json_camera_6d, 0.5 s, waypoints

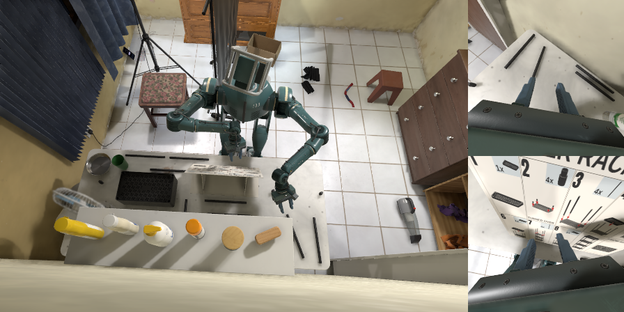R 10 10 1492, 3 73 68, -93 28 -25, 42. L 266 266 1328, 25 82 51, -91 38 -15, 42. Base. Camera 1582, 2 -39 -92
{"right": {"position": [0.010, 0.010, 1.492], "rotation": [0.378, 0.624, -0.684, -0.925, 0.281, -0.255], "gripper": 0.042}, "left": {"position": [0.266, 0.266, 1.328], "rotation": [0.320, 0.430, -0.844, -0.913, 0.377, -0.154], "gripper": 0.042}, "base": [0.000, 0.000, 0.000]}

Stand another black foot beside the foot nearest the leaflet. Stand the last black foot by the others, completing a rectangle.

{"right": {"position": [0.010, 0.010, 1.492], "rotation": [0.378, 0.624, -0.684, -0.925, 0.281, -0.255], "gripper": 0.042}, "left": {"position": [0.267, 0.266, 1.328], "rotation": [0.320, 0.430, -0.844, -0.913, 0.377, -0.154], "gripper": 0.042}, "base": [0.027, -0.084, -0.037]}
